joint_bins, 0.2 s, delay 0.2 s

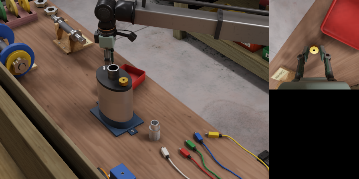R joints 44 96 263 263 0 -96 0, 757 -679 27, 0 0 -100, 69 72 0, 35. Torso joints 598. Camera 1491 504 1011, -45 -63 -63, -80 60 -2

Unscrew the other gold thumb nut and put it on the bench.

127 131 128 128 128 125 136 93 128
